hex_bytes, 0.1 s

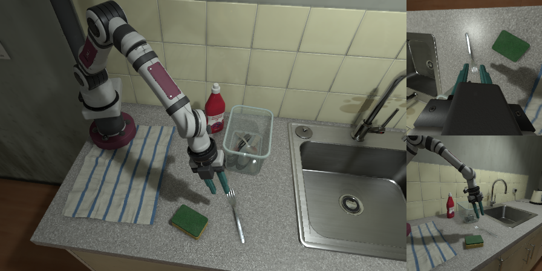R 44 634 357, 29 95 -12, -94 31 15, 26. Camera 1683, 0 75 66, 100 0 0

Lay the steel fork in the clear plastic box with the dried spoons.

7F27DD88A7FC7E8723AC8
